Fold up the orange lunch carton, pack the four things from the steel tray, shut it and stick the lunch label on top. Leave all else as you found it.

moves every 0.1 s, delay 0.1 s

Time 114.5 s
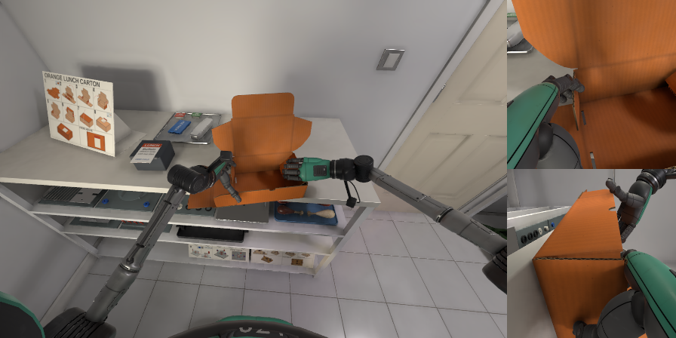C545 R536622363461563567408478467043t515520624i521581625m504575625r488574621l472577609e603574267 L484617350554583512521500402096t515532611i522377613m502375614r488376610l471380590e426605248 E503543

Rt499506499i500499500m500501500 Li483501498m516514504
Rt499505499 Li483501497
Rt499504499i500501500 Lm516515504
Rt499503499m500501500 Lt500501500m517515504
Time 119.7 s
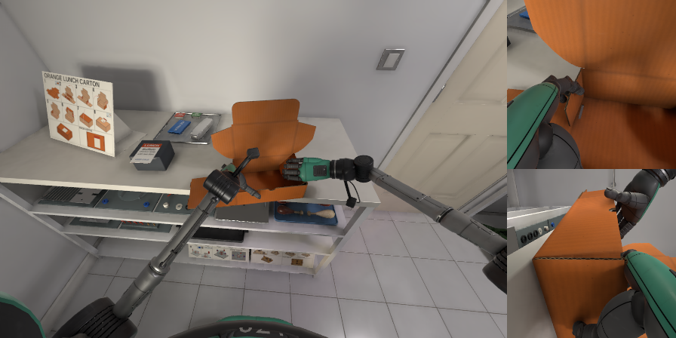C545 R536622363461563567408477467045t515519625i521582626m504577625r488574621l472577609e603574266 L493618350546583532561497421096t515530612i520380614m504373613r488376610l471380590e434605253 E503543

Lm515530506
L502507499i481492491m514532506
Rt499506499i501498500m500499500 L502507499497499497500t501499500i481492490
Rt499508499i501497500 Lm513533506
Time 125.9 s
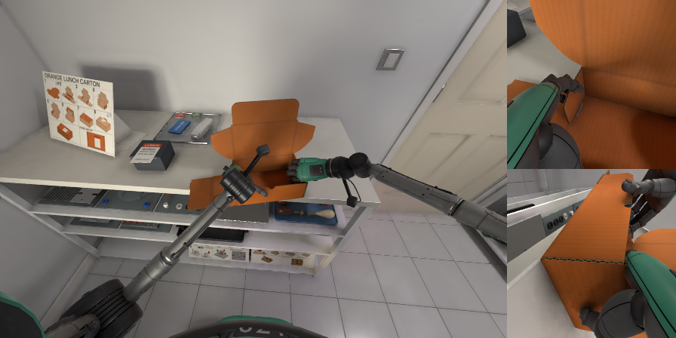C545 R539625363482572567402494480008t514537622i521560624m504559625r487559621l473560610e607566268 L495618351542583536569497428096t514535608i521378613m504372612r488376610l471380590e435604258 E503543

R500517500501500499500t502510497r501498499
R500518500501500499500t502508498i500499500m500497500
R501518499t502506499r500499500
Rt503505499i500501500m500499500 Lt499500500i483480480
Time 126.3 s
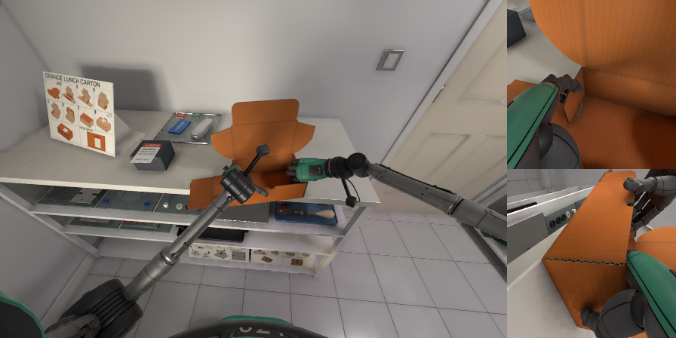C545 R540625364485573567402496482007t513537622i521559624m504558625r488558621l473560610e607566269 L495618352542583536569496428096t514534608i521378613m504372612r488376610l471380590e435604259 E503543

R500517500
Rt503506498i500499500m500497499l500498500e498507497
Rt503506499i500499501
Li483480481
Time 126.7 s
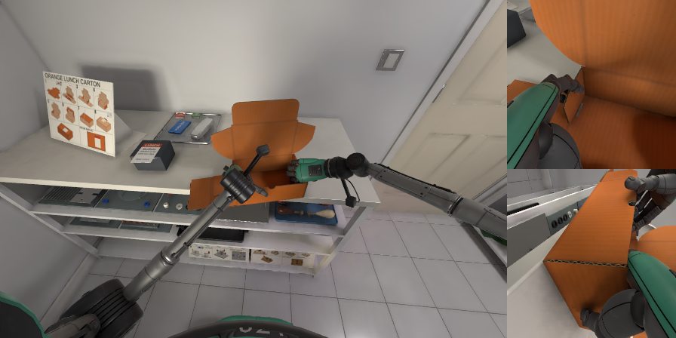C545 R539626363486574566402496483007t513537623i521560624m504558625r487558621l473559610e607565269 L495618352542583536569497428096t514534608i521378613m504372612r488376610l471380590e435604258 E503543

Rt502504499m500498500
Rt501502499i500500499m500499500
Rt500500499i500501500m500501500r500501500l500501500 Lt501497503
Rt500499500i500502500m500502500r500502500l500502500 Lt501496504
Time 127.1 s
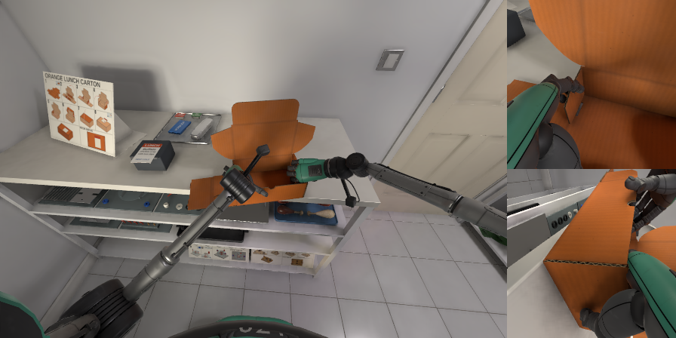C545 R539626363485574566402496482008t513536623i521559624m504558625r487558621l473558610e607565269 L495618352542583536569496428096t514534608i521377614m504372612r488376610l471380590e435604258 E503543

Rt500498500i500503500m500503500r500503500l500503500
Rt500498500i500503500m500503500r500503500l500504500 Lt501497502i483481479
Rt501495500i500505500m500506500r500506500l500507500
Rt502494501m500506500r500507500l500508500 Li484481479
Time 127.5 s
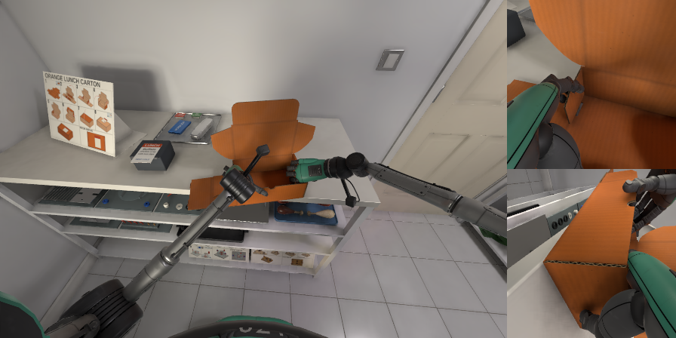C545 R539626363485574565402496482013t512534623i521562624m504561625r487561621l473561610e607565269 L495618352542583536569496428096t514531612i521377614m504372612r488376610l471380590e435604258 E503543

Ri500503501l500507500
Rt501496501i500502501 Lt500498501
Rm500501500l500501500 Lm507536508
Rt501499500
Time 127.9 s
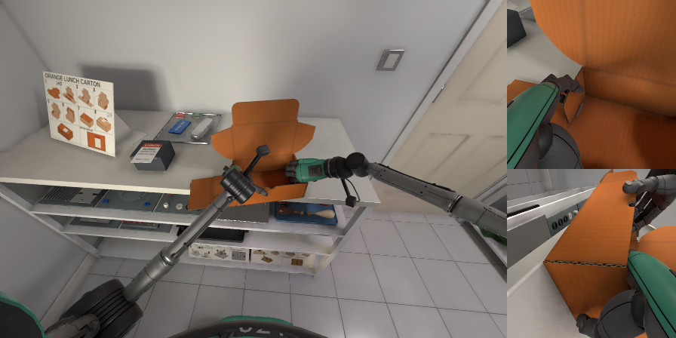C545 R539626363485575565402496482025t514527624i521567625m504567625r487568621l473570610e607565269 L495618352542583536569496428096t515531612i521378613m504372612r488376610l471380590e435604258 E503543

Rt501499500 Lt500497502i484480480
hold
R501514501
R501509501 Lt500499501
R501503501t500497500i500504500m500504500r500503500l500503500 Lt500499500i485480480
R501499501t500496500r500504500l500504500
R500496501i500504500
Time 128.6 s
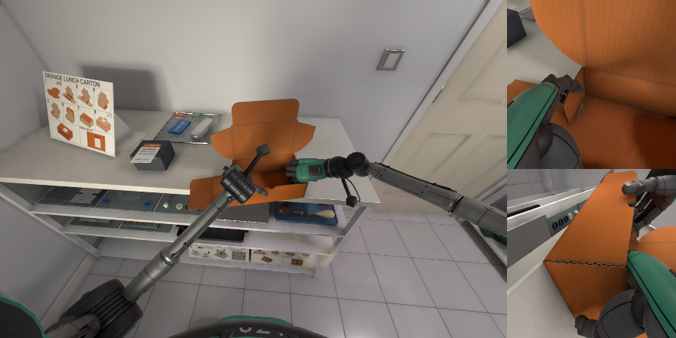C545 R539626363485574565402496482027t515526624i521568625m504568625r487569621l473570610e608564269 L495618351542583536570497428096t515530612i520378613m504372612r488376610l471380590e435604258 E503543

R500497500 Lt500500501
R500499500502500501500 Lt500500501
Ri500498500 Lt500501500
Lt500500499
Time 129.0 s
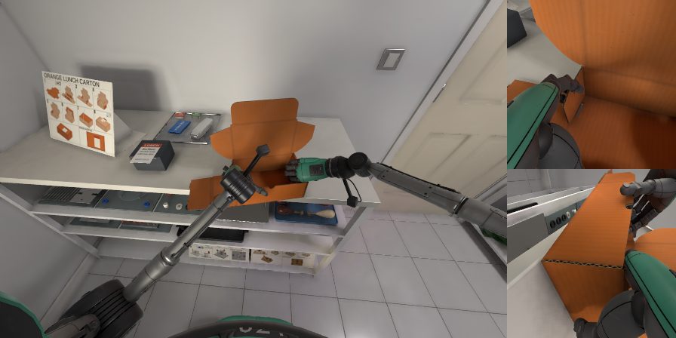C545 R539624362484572567402496481034t515522624i521573625m503571625r487572621l472574610e608565267 L495618351541583537570497429096t515531612i521378613m504372612r488376610l471380590e435604258 E503543

R500501502500500500500t500503500i500499500m501497500r500498500l500498500 Li486479480
R498502505498502497500i500498500m501499500r500494500l500494500
R497502508495503495500t501513497i500492498m500497499 Lt500499500
R497502509493504494500t502523493i500486497m500495498 Lt500501500
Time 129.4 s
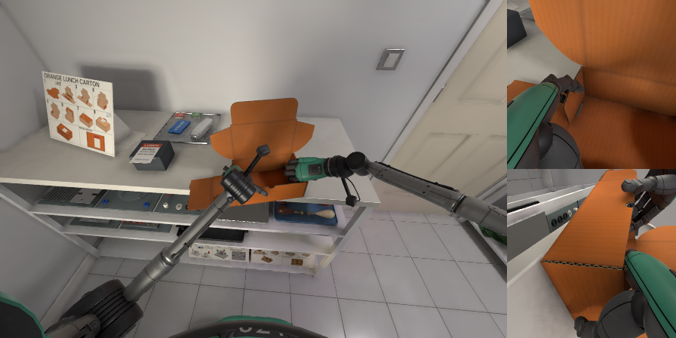C545 R539625364489575565401499484028t515527624i521571625m504569625r487567621l472569610e607563270 L495618351541583537570497429096t515532610i521377613m504372612r488376610l471380590e435604258 E503543

R497503509493505493500t503529489i499483495m500492497
R497503509493505493500t502520492i499488497m500494498
R495503508493504494500t502511497i500494499m500495500r500496500l500496500
R495502506t501506499i500496500m500498501 Lt500498501
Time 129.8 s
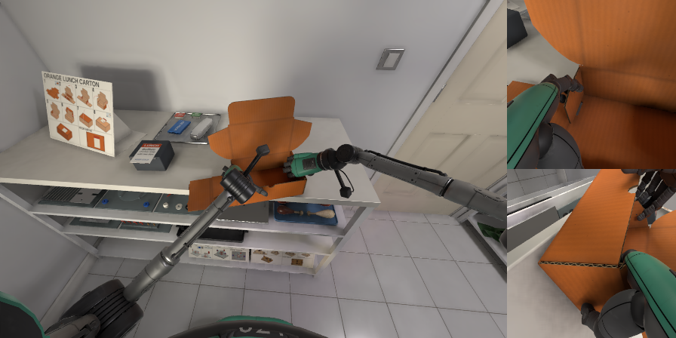C545 R539626367499581559401507490006t516541620i520561623m504563623r487566621l472568610e604560275 L494618351541584537570497429096t515533611i521376613m504371611r488376610l471380590e435604258 E503543

Rt501502500i500498500m500499501r500496500l500496500 Lt500497502i486482481
Rt500499501i500501501m500501501
Rt501502499i500501500
Rt502513495i500495498m500497499 L502505500498500496500i487482482
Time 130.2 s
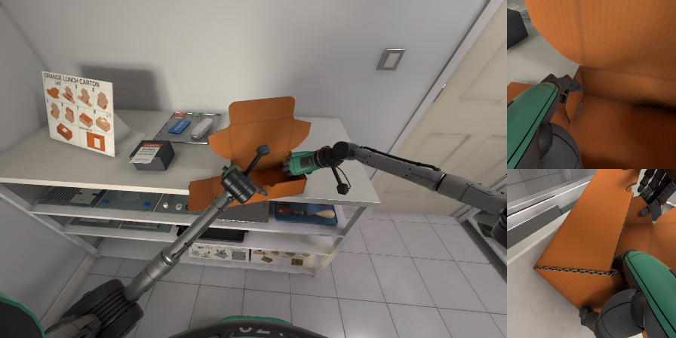C545 R538626368502582557401508491009t516538622i521561624m504562624r487562622l472563610e602559277 L494618351541584537570497429096t515530612i521376612m504371611r488376610l471380590e435604258 E503543

Rt503523490i500489496m500494498
Rt503522490r501496499
R499501500499500500500t503523490i500489497m500493498l500497500 Lt501499500i487483482
Rt503523489i499488496 L501505500
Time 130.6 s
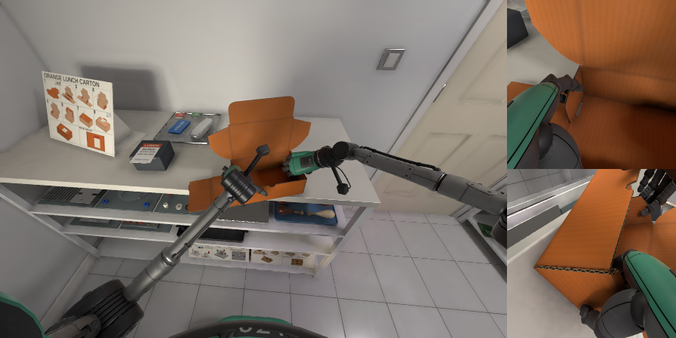C545 R539626368502582557401508491005t516540622i521559624m504561624r488561622l472562610e602559277 L494618351541583537571497429096t514530612i521376612m504371611r488376610l471380590e435604257 E503543

Rt503524489m501492498r500496499l500497500 Li487483483
Rt503525488i499487495m501492497l500497500 Lt501498501
hold
R499500500500500501500t503521491i500490497m500493498l501497499 Li487483484
R500500498499498505500t502516494i500493498m500495498r500497499l501498499
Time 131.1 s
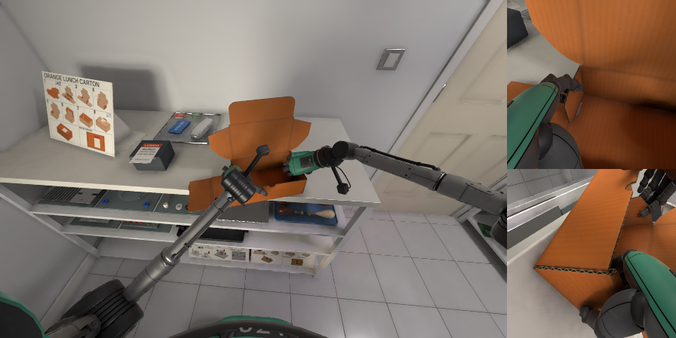C545 R539626367501583556401508490004t516540622i521558624m504560624r487561622l472559610e602559277 L494618351541583537571497429096t515531611i521376612m504371611r488376610l471380590e435604257 E503543

R500499495499496509500t501512496i500495499m500496499r500498499 Lt501499501
R501499494499495510500t501509497i500497499m500498499 Li487484485
R501498494499494510500t501508497i500498499r500499500l500499500 Lt501500500
R501499494499494511500t501507498i500499500m500499499 Li488485485
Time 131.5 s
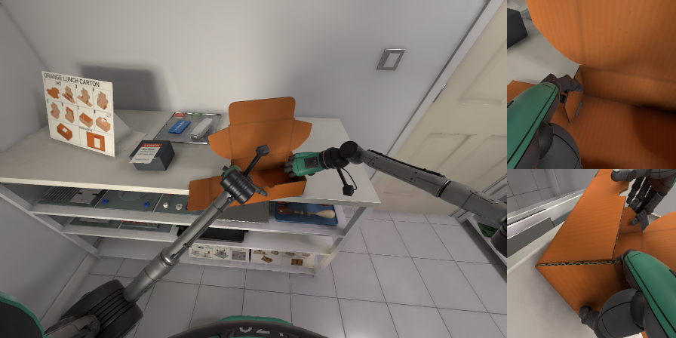C545 R538625365486583555402495483006t515538623i521558624m504559625r487560621l472560610e603563274 L494618351541583537570497429096t514531611i521376613m504371611r488376610l471380590e435604257 E503543

R501499495499496510500t502506498e501507495 Lt502500500
R500500497499498506500t502506498i499500500r501498500l501497499 Lt503499501i488485485
Ri500501500m500501500
Ri500499500l501498499 Lt504499501i488485486
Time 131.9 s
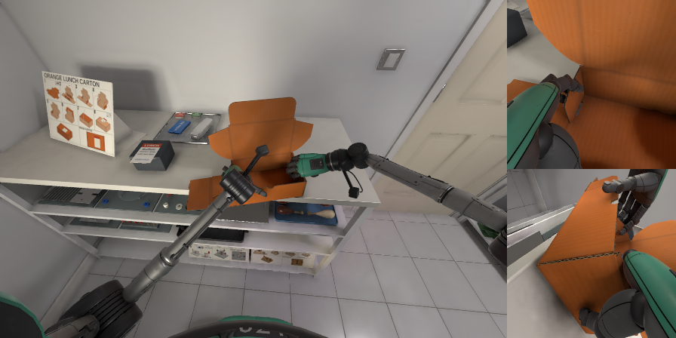C545 R538625363476582553403486479007t515536623i521558624m504559624r488559622l472560610e603565273 L494618351542583537570497429096t513532611i521377613m504371611r488376610l471380590e435604257 E503543

Rt501506498m500499500r500498499l501498499
Rm500499500
R500502501l500499500
R500506501i500500499r500499500
R500510500500500500500
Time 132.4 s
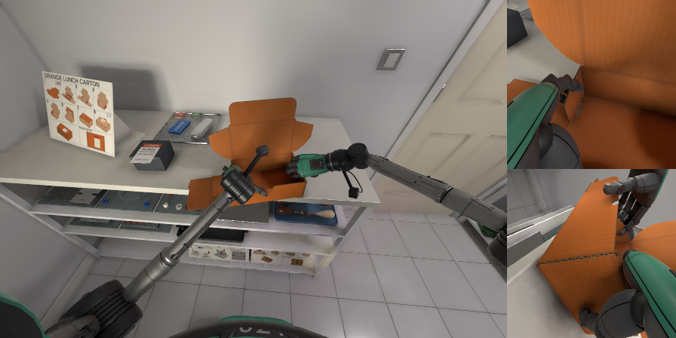C545 R538625363476582553403486479007t515536623i521558625m504559624r488559621l472560610e603565273 L494618351541583537570497429096t515532611i521377613m504371611r488376610l471380590e435604257 E503543

R499512500i500499500m500499500l501498499
R499513500t502506499
Li488485487
Rl501500500
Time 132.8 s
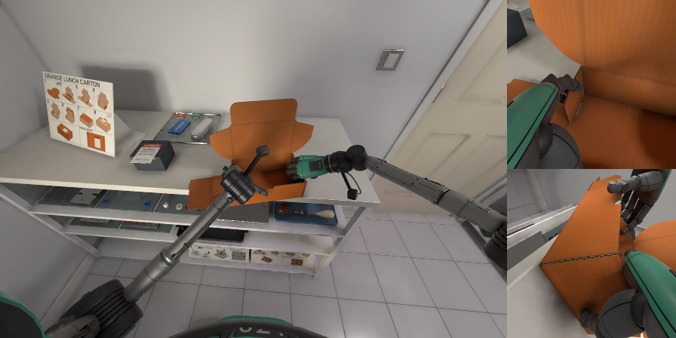C545 R538627364477582552403486480008t513535624i521557625m504558624r488558622l473559609e602566273 L495618352541583537570497429096t516532611i521377613m504371611r488376610l471380590e435604258 E503543

Rl500501500
Lt500499500i488486487
hold
hold
R501501501500495503500 Lt500499500
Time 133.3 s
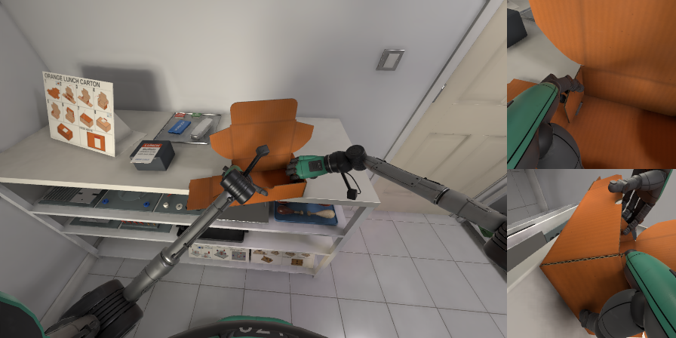C545 R538627364477582552403486480008t513535624i521557625m504558624r488558622l472560609e602566273 L495618352542583537570497429096t516533610i521376613m504371611r488376610l471380590e435604258 E503543

R501494500498491506500 Li488487487
R502493502497490510500 Lt499500501
R502495502497491512500t501509498i500498499m500499500r500499499 Lt499500501
R501502502498494508500 Li488485487
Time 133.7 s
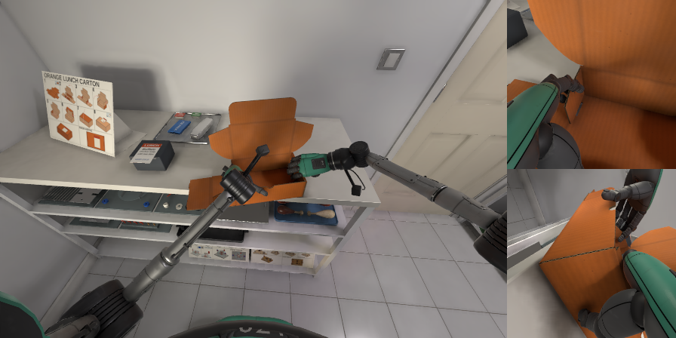C545 R538625363467582547407478472009t514534624i521558625m504558624r488558622l473561609e600567275 L494618351541583537570497429096t515533610i521378613m504372612r488376610l471380590e435604257 E503543

R500507501500498503500r500499500
R500508500501500500500r500501500 Lt500498502
R499509499500500498500 Lt501497502m506536508
Rr500499500
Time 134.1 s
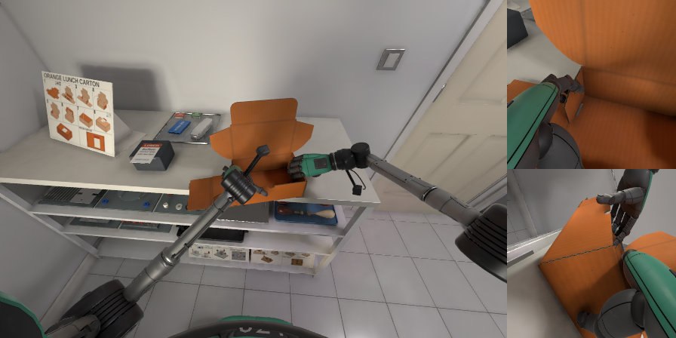C545 R538626364460580545409473469011t514532625i521558624m504558625r488558622l472561609e596569276 L494618351541583537571497429096t514533611i521378613m504372612r488376610l471380590e435604258 E503543

Li487485486
hold
hold
R498510500501500500500
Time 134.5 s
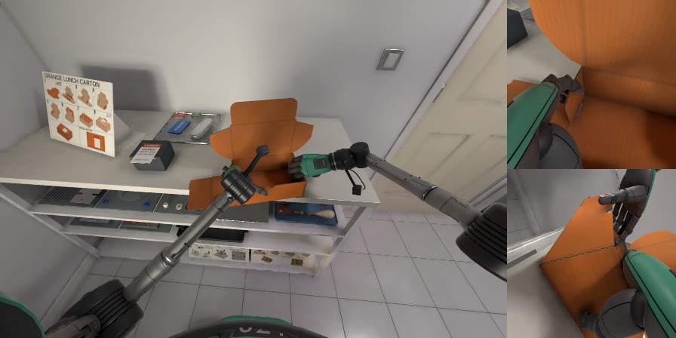C545 R538626364462581544408474469010t513533625i521557624m504558625r488558622l472561609e596569276 L494618352541583537570497429096t515530612i521378613m504372612r488376610l471380590e435604258 E503543

R498512500501500499500 Li487484486
R498514499501500499500
R498516500501500499500
hold
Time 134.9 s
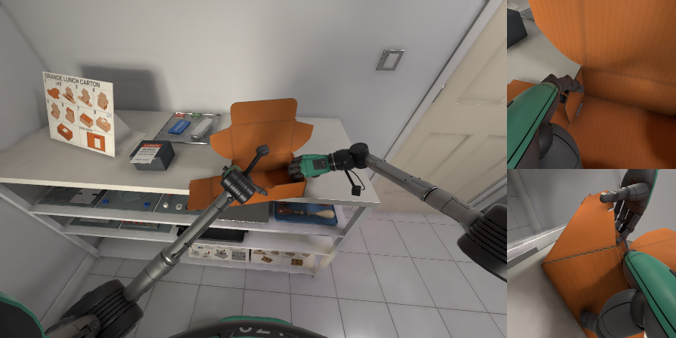C545 R538627364464581545408475471008t512534624i521557624m504557625r488558622l472561609e597569276 L494618352541583537570497429096t515530612i521377613m504372612r488376610l471380590e435604258 E503543

hold
Lt500499501m506536508
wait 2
R497506500502500498500
R497499499503500497500e509495496 Lt500499500
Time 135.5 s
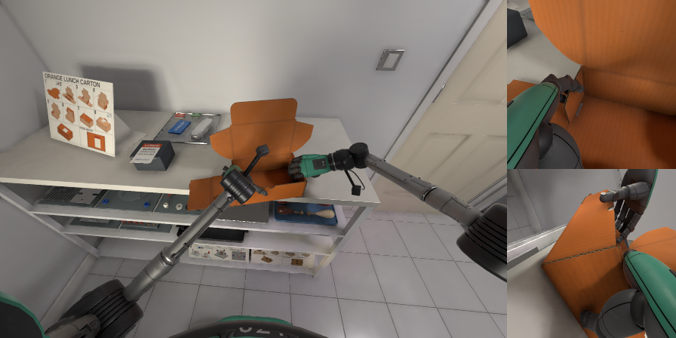C545 R539627364464582545408475471008t511534624i521557624m504557625r488558622l472561609e597569277 L494618352541583537570497429096t515530613i521377613m504372612r488376610l471380590e435604258 E503543

R497497500504501497500 Li487484485
R497498500504502498500m500499500r500499499
R497503500502502498500
R497511500
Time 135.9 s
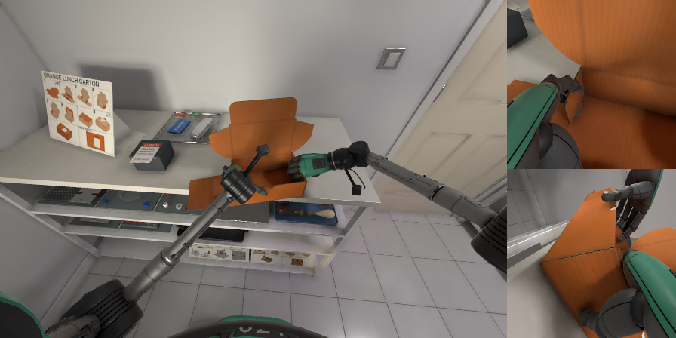C545 R538626363469582548406480472007t514535624i521557624m504557625r488558621l472561609e600567274 L494618351541583537570497429096t514530612i521377613m504372612r488376610l471380590e435604257 E503543

R497515500501500499500t500508498
R497518500r500501500
R497518500t502508498
R498518500501500499500 Lt501500500
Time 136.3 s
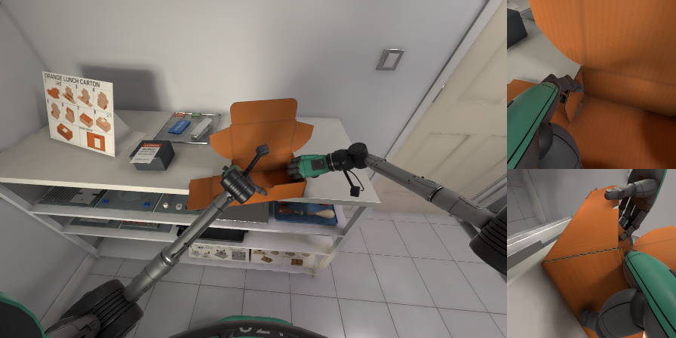C545 R538627364470582548406481473007t513535624i521557624m504557625r487558621l473560609e599567276 L494618352542583537570497429096t515530612i521377613m504372612r488376610l471380590e435604258 E503543

hold
Lt500500499
Lt500501499
hold
Lm505536508
hold
Rt503506498 Lt500501500
Rt501502500 Lt500501499
Rt500499500i500501500m500501500l500501500
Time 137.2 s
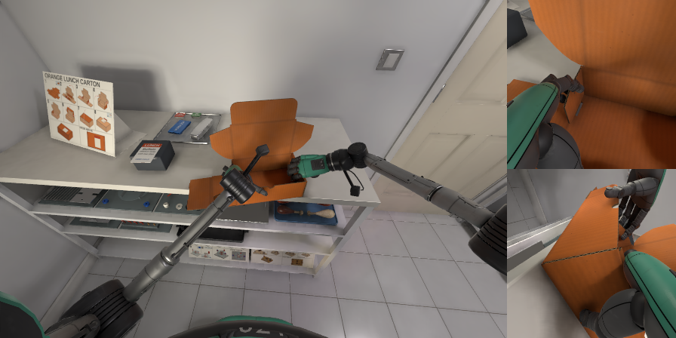C545 R539627364470583547405481474007t512535624i521557624m504557625r487558621l473560609e599567276 L494618352542583537570497429096t515532611i521377613m504372612r488376610l471380590e435604258 E503543

Rt500499500i500502500m500502500r500502500l500502500 Lt500499501
Rt500499500i500503500m500503500r500503500l500503500
R498517501t500498500i500503500m500503500r500504500l500503500 Lt501498502
Rt501497500i500503500m500503500r500503500l500503500 Lt501498501
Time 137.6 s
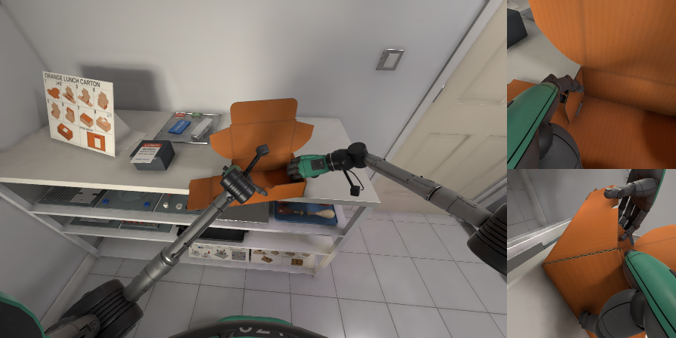C545 R538627364469583546406480473012t512532625i521559624m504559625r487561621l473563609e599567276 L494618352541583537570497429096t514532611i521377613m504372612r488376610l471380590e435604258 E503543

Ri500501500 Lt501498501
Rt501498499m500502500r500501500
Rt501499500i500501501m500502500r500501500l500501500
Rt502500500i500502501
Ri500502501
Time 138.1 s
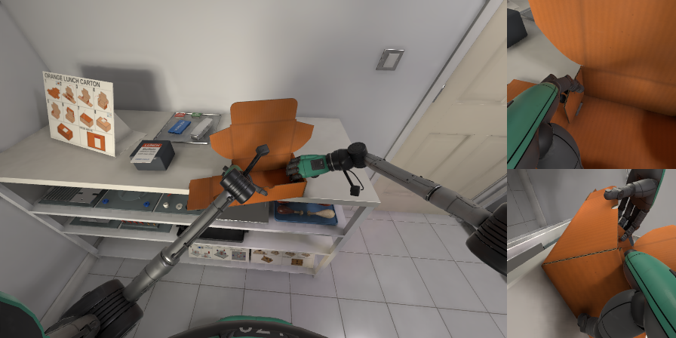C545 R538627364469583546406480473018t514529624i521562625m504563625r487564621l473566609e599568276 L494618352542583537570497429096t515531612i521377613m504372612r488376610l471380590e435604258 E503543

Ri500502500 Lt501500500
R499514501r500501501
R499511501i500501500
R498508502 Lt500501500
R498507502
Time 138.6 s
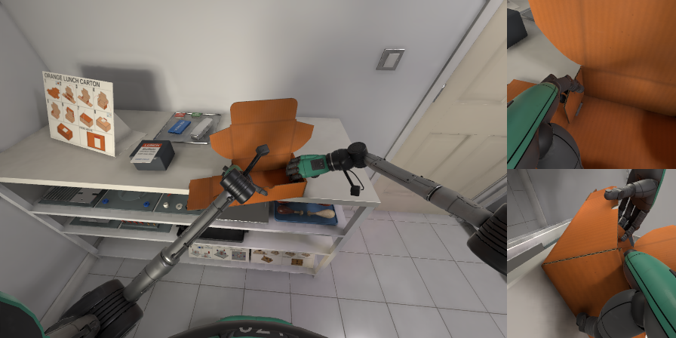C545 R538627363469583546406480473019t515530624i521564625m504563625r487565622l473566609e599567276 L494618351541583537570497429096t515531611i521377613m504372612r488376610l471380590e435604258 E503543

R498506501 Lt500501499
hold
hold
R499503501t500497500i500503500m500504500r500503500l500504500
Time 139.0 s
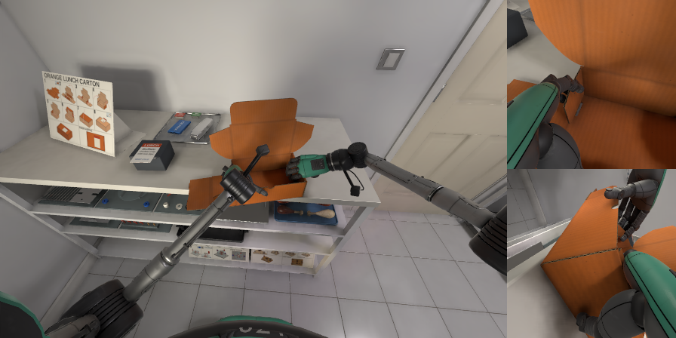C545 R538627363469582547406481473019t515530624i521564625m504563625r487565622l473566609e599567275 L494618351541583537570497429096t514533610i521377613m504372612r488376610l471380590e435604258 E503543

R499498501t500496500i500504500m500505500r500504500l500505500
R499495501i500504500 Lm506536508
R499492501
hold
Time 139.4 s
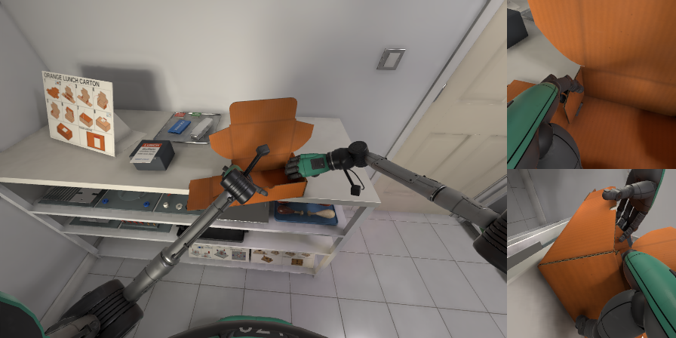C545 R538625363470582548406481473028t514526624i521569625m504568625r487568622l473570609e600567274 L495618351541583537570497429096t514533610i520377613m504372612r488376610l471380590e435604257 E503543

R501498502
hold
Li489484485
Ri499498500
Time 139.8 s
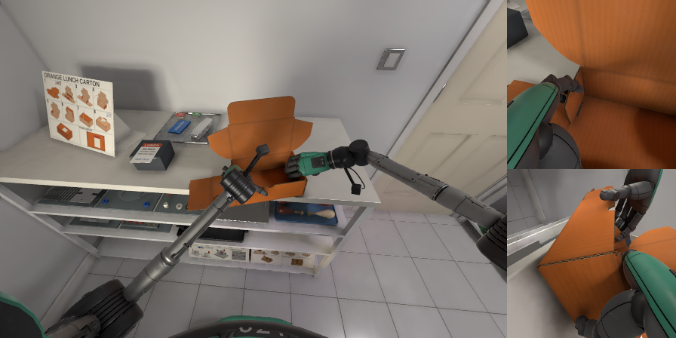C545 R538624363470582549405482473028t514526624i521570626m504568625r487569622l473571609e601566274 L494618351541583537571497429096t515533610i520377613m504372612r488376610l471380590e435604257 E503543

hold
Ri499497499
R501501502i500497499
hold
Lm507536508
Ri500497500
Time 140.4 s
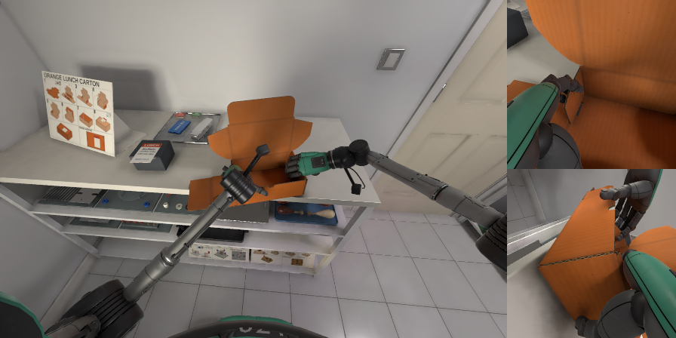C545 R538624363470582549405482473028t514526624i521569625m504568625r487569622l473571609e601566274 L494618351541583537571497429096t515533610i520377613m504372612r488376610l471380590e435604257 E503543

hold
R500504501t501504500i501500500m500496500r500496500l500496500 Li490484485
R501508501t501506499i500497499m500499500r500495500l500495500
R501512501t502514496i500493498m500498499
R501514501t502521493i499488497m500496498e496502502
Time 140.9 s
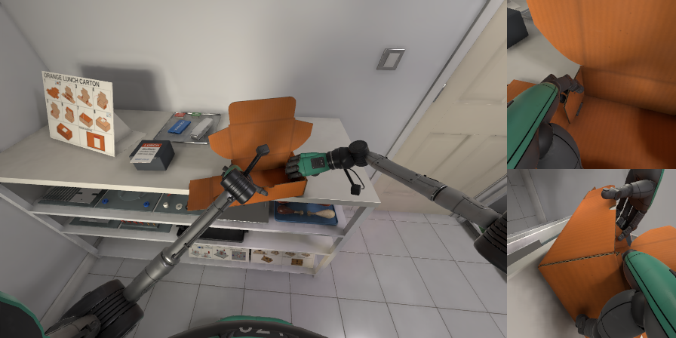C545 R538625364470582549405482473024t515529624i521568625m504566625r487566622l473568609e600567274 L494618351541583537571497429096t515533610i521378613m504372612r488376610l471380590e435604257 E503543

R500512500t502519493i500489497
Rt502519493i500492498m500495499r500498500l500498500 Li489482485
R499511500r500497500l500497500
Rt503515495
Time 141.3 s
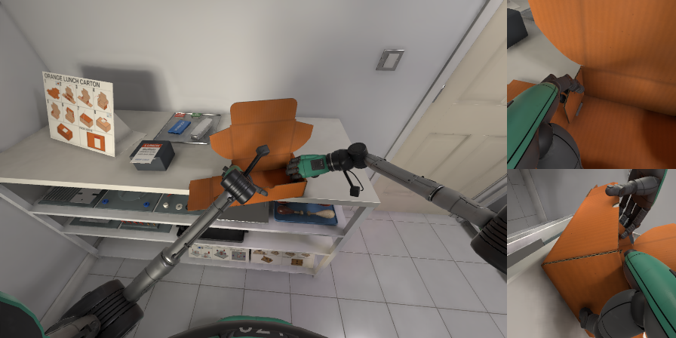C545 R539627364471582549405482474010t514536622i521559623m504562623r487563622l473565609e600567275 L495618352541583537570497429096t515533610i521378613m504372612r488376610l471380590e435604258 E503543

Rt502511497i500497500m500500501l500498500
Rt502507498i500499500m500501501 Lt499500500
Rt502504499i500501500m500502501
Rt502511497i500497499m501500500
Rt504522491i499491496m500496498
R499510500t504526489i499488496m500495498
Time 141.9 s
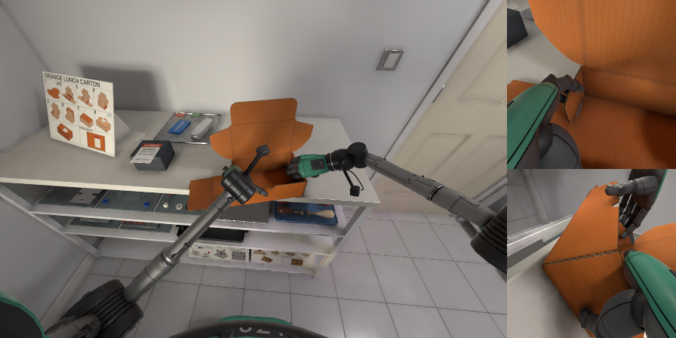C545 R539627364471583548405482474010t514536623i521560624m505562624r487561622l473562609e600567276 L495618352541583537570497429096t514533610i521377613m504372612r488376610l471380590e435604258 E503543

R498509500t505527488i499487496m500494498r500498500l500499500
R498508500l500498500
Rt505527488i500489496
hold
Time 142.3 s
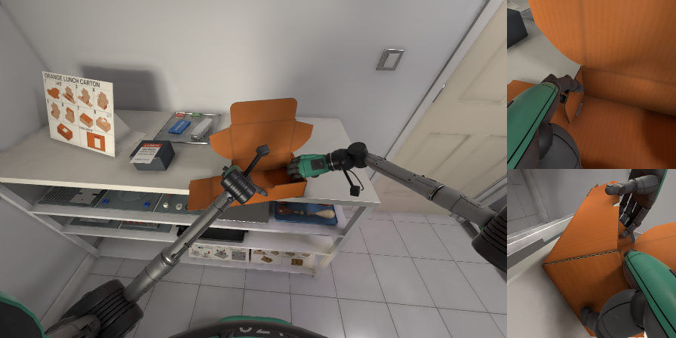C545 R539627364472583548405483475004t514537623i520556623m504558623r487559622l473561609e600566275 L494618352541583537570497429096t514533610i521377613m504372612r488376610l471380590e435604258 E503543

hold
R497510500t504520491i500494497m500499500
R497513500t503516494i500496498m500501500
R497515500t503512496i500498499m500501501 Lt501500500
R497517500t502510497i500499500m500501501
R497518500t502508498i499500500m500501501
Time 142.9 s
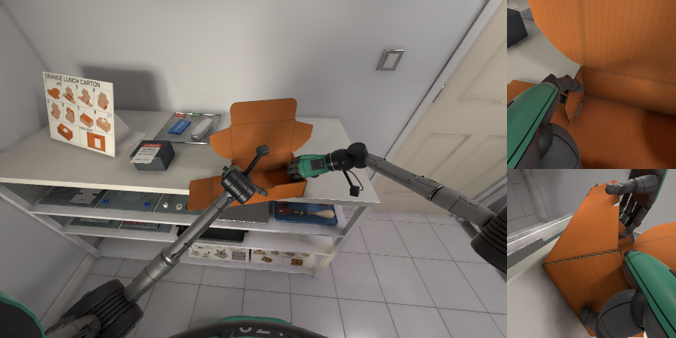C545 R539627364472583548405482475006t514537623i521557623m504559623r487559622l473561609e600567276 L495618352541583537570497429096t514533610i521377613m504372612r488376610l471380590e435604258 E503543

Rt502507498m500501500
Rt502506498i500501500m500501500
Rm500501500
R497517500t502505499
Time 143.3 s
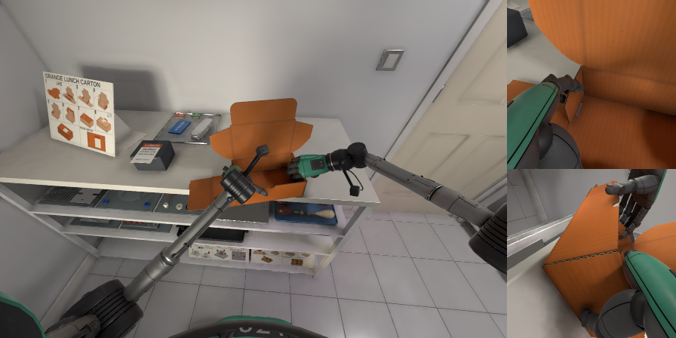C545 R539627364471583548405482475009t513535623i521558624m504560624r487559622l473561609e599567276 L494618352541583537570497429096t515533610i521377613m504372612r488376610l471380590e435604258 E503543

hold
R497517500503498500500m500501500 Lt499499500
R498513502508498501500
R499509504514497501500t502505499i500501501
R499507506517498502500
R499506506517499502500 Lt500499501i488483485
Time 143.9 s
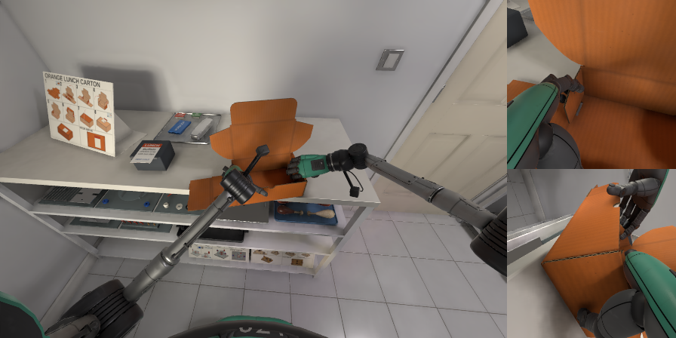C545 R538626365469578555406483471011t517534624i521559624m504561624r487559622l473561609e601569274 L495618352541583537570497429096t514533609i521377613m504372612r488376610l471380590e435604258 E503543

R499507504512499502500
R499509502507499501500t499507498i500499499m500499500r500498500
R499505502503500498500 Lt500501500
R498500502501503495500
